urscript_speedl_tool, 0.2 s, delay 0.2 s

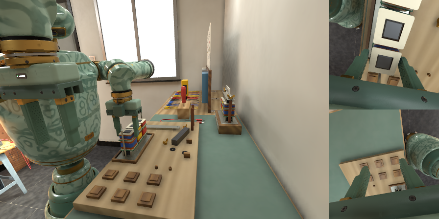R -194 112 247, 0 100 0, -97 0 22, 57. L -149 235 519, 0 100 0, 97 0 -22, 57. Base. Camera 348, -2 29 96, 100 7 0

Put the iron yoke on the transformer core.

speedl(in_tool([0.000, 0.000, 0.000, 0.00, 0.00, 0.00]), a=5) # right
rq_move(123) # right
speedl(in_tool([-0.001, -0.005, -0.033, 0.00, 0.00, 0.00]), a=5) # left
rq_move(123) # left
set_base([0.000, 0.000, 0.00])
